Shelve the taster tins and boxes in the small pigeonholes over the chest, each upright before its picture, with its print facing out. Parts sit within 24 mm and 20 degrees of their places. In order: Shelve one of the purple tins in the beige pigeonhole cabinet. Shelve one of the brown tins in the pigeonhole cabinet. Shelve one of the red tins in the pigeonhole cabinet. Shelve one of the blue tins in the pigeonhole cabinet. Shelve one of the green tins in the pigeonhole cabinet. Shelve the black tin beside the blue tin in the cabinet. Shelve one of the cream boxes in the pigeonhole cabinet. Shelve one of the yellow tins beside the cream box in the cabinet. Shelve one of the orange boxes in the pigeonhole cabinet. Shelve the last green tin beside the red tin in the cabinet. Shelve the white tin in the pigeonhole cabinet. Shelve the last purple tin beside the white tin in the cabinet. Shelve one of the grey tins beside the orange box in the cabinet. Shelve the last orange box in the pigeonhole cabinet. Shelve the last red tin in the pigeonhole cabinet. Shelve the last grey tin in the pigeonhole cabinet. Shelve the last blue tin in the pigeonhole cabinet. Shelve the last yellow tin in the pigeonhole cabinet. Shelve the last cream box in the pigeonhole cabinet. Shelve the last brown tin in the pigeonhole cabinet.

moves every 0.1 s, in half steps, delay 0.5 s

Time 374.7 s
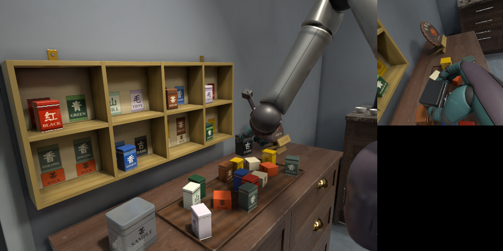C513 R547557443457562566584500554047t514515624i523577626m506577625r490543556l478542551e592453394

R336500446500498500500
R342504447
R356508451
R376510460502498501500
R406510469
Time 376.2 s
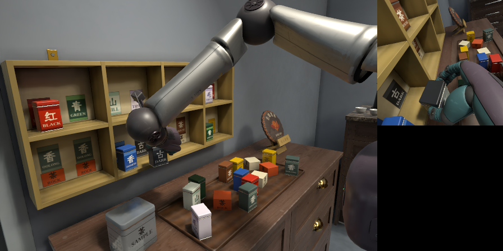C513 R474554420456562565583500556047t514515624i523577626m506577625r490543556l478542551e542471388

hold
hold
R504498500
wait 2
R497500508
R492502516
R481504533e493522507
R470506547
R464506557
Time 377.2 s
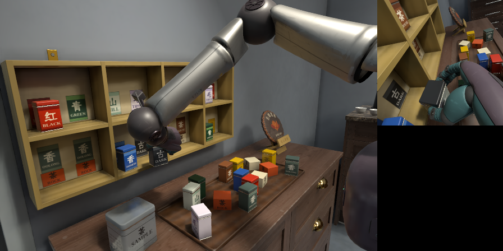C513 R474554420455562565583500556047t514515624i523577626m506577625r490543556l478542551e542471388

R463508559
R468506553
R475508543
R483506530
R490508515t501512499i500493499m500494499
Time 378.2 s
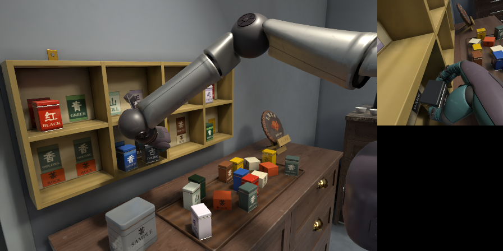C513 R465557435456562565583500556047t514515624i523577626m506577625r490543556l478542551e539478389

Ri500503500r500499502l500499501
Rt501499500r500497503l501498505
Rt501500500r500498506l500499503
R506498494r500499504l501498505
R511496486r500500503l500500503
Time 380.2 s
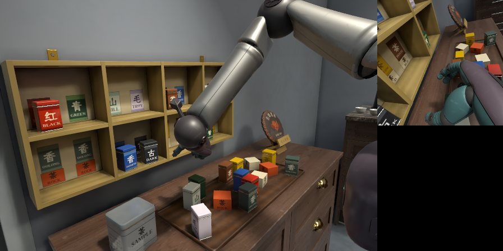C513 R499562427451563560578500563070t515504624i524589626m506589625r490540566l479539560e556467395

R677542546495482497500e634498505
R670540546496482495500e633504499
R660538547498484496500
R639536543498486496500
R612532536498488499500
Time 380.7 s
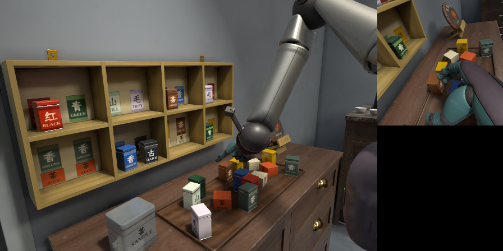C513 R534570435446565553570500571070t515504624i524589626m506589625r490540566l479539560e580462399

R579536529498490499500
R548550526
R520556520
R503554514
R497538508501500498500
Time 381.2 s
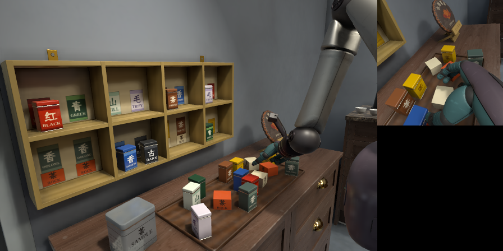C513 R565578444442567546562500579070t515504624i524589626m506589625r490540566l479539560e605463399

hold
hold
hold
hold
hold
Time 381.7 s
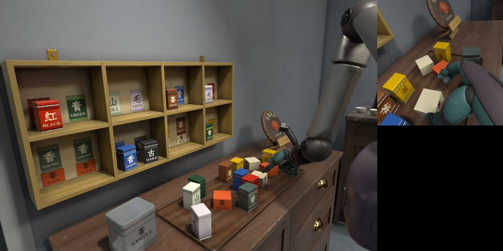C513 R573588449440568543559501581070t515504624i524589626m506589625r490540566l479539560e613470402

hold
R497498498
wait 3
R499500497
hold
hold
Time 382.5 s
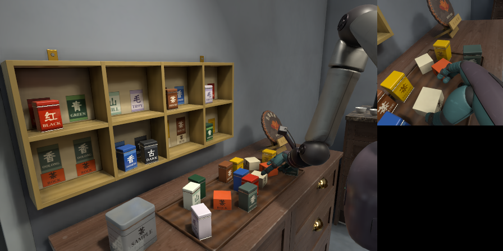C513 R573590449441568543559500581070t515504624i524589626m506589625r490540566l479539560e612473403

R496504500
R493512503
R487524506
R484536511
R485542509
R487544509t500506500i500496500m500494500
R492538502t500501500i500501500m500499500
R494530501t500506500i500499500m500497500r500500499l500500499
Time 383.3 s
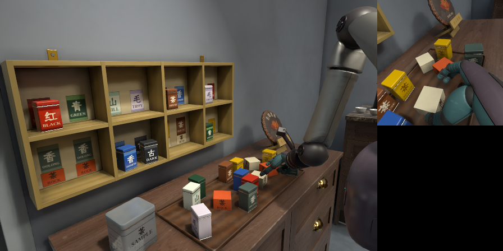C513 R572591449441568543559500581070t515504624i524589626m506589625r490540566l479539560e612474404

Ri500497500m500495500r500500501l501500500
R498508499i500490500m500495500
Rt500504500m500495500
Rt500504500i500496500m500496500
Rt500502500i500501500m500499500
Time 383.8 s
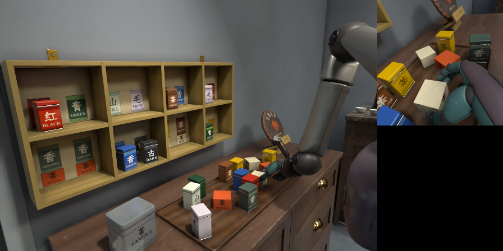C513 R569599451441568543559500581065t515507624i524588626m506586626r490540566l479539560e610482407

Rt500507499i500499499m500497499r500501498l500500499
R501492498t501511499i499496499m500495498r500500497l500500497
R501482498t501511499i499495499
R501460498t501512499i499493500m500493499r500500497l501500497
R502436497r500500497l501500497
R499408497t500512499i500494500
R495388497r499500497l500500498
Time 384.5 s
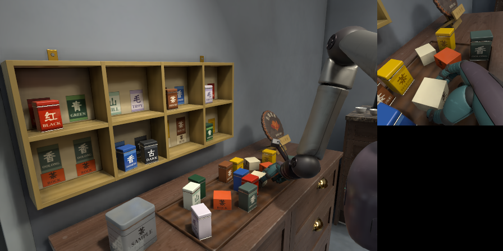C513 R568601451441568543559500581055t515511624i524582626m506581626r490540566l479539560e609484408

R483386497r499500497l500500498
R465404495
R438424494500502500500r500501498l500501498
R409440490500504500500
R378446487500506500500
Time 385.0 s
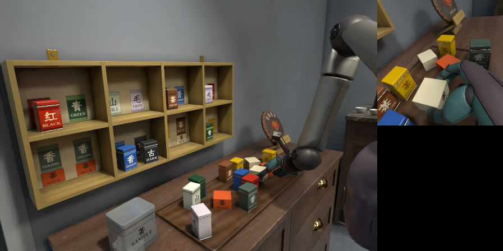C513 R569593451441568543559500581053t515512624i523580626m506580625r491540561l480539555e609476405

R353448485500506500500r500501499l500501499e395468486
R337450484500506500500
R326456482500506500500
R325464481500508500500t501512499r500501499l500501499
R326472482500508500500
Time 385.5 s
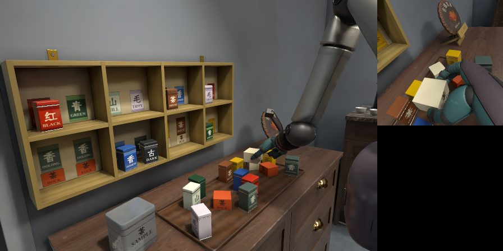C513 R561575451441568544560500580053t515512624i524580626m506580625r490540558l479540552e603459398

R340480484500508500500
R360486485r499501499
R393492486499504502500e438526496
R425496491
R457498494
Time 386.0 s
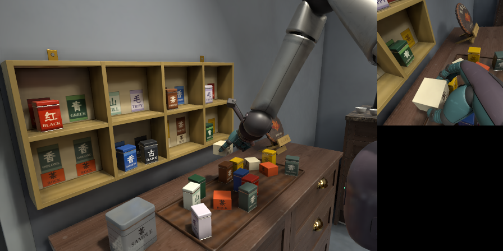C513 R533566449443568546563500578053t515512624i524580626m506580625r490541557l478541551e581454394

R479498499
hold
R498498499
hold
hold
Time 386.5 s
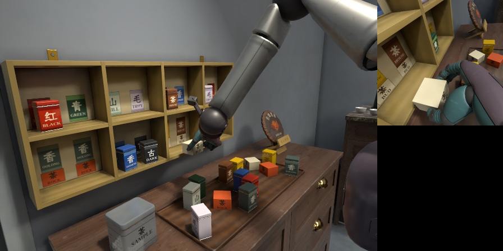C513 R504563446445568548566500575053t515512624i524580626m506580625r490542556l478542551e564458393

hold
R503498499
R504498500
hold
R504498500
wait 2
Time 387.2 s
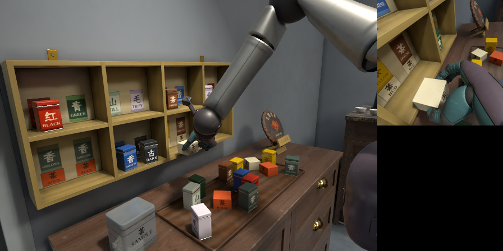C513 R500563446445568548566501575053t515512624i524580626m506580625r490542556l478542551e563459393

R494500506500502500500
R486500515
R466504531500504500500
R451506544
R440506554500504500500
R439506556500504500500
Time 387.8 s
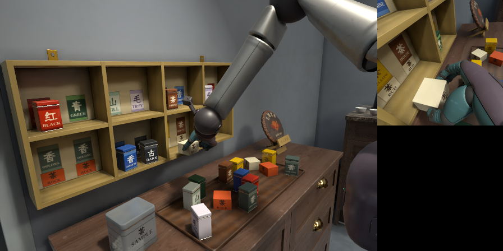C513 R501563446445568548566501575053t515512624i524580626m506580625r490542556l478542551e563459393

R445506550
R456506543
R470506528
R485508516t501509499i500496499m500495499
R494508506t500503500i500499500m500498500
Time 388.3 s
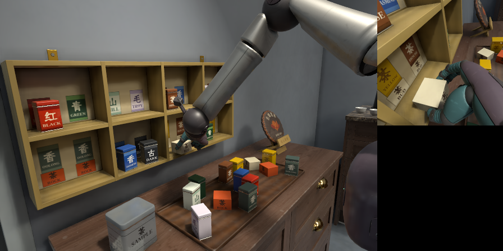C513 R492564453446568549568500573053t515512624i524580626m506580625r490542556l478542551e559463394

R500508500t500499500i500501500m500501500
Rt500497500i500503500m500503500
Rt500495500i500505500m500505500
Ri500505500m500505500r500500503l500498504
R503500499r500499503l500499503
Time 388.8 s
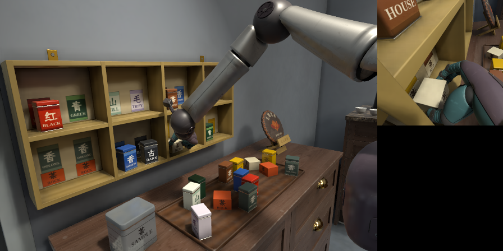C513 R485566460447568550569500573053t515512624i524580625m506580625r490542556l478542551e554470395

Rt500499500i500501500r500498507l501498506
Rr500499504l501500504
R506498494t500501500
R512498489r500500502l500500502
R528494475
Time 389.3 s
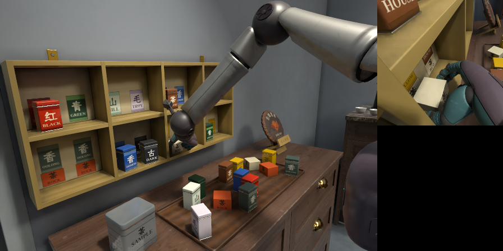C513 R485567460447568550569500573063t515507624i524585625m506585625r490542556l478541551e553471395

R547490459r500500502
R562488451500504500500r500500502l501500501e529464495
R570488457502508501500
R573492478502518501500t500498500i500502500m500502500l501500501
R572498506502528501500r500499501
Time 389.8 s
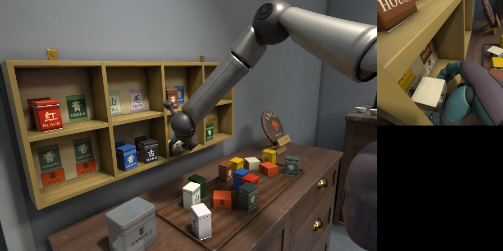C513 R486567460447568550569500573065t515507624i524587625m506587625r490541563l478540558e554470395

R583502534502540501500
R597508552502552501500
R615510566503562502500
R630512571503570502500
R641512573504574500500
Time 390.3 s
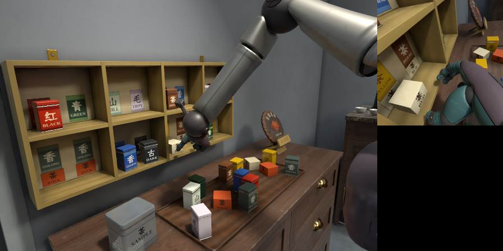C513 R496565453448568552571500570065t515507624i524587625m506587625r490541565l479540559e558464394

R648512570504576500500
R651514568504578500500e530554535
R655514565504578500500
R659514563504578500500
R662514558504576498500
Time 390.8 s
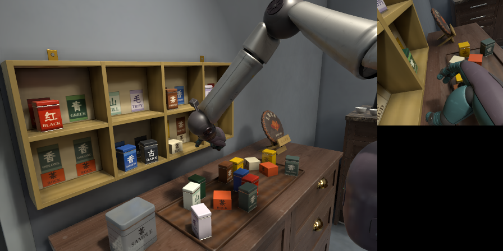C513 R519567465472566570593500537068t515505624i524588625m506588625r490540566l479539559e561467397

R658512553504572498500
R649510545504568498500
R630510538503558499500
R609512529503548499500
R587524524503536499500
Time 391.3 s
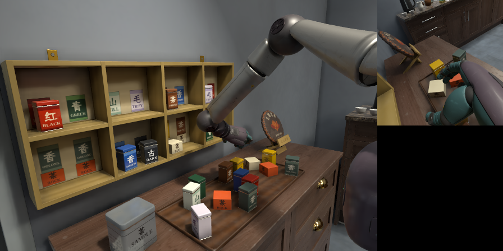C513 R547569477507564576600500490068t515505624i524588625m506588625r490540566l479539559e567477404

R566540523503526499500
R547550520
R531548515501508498500
R516534508
hold
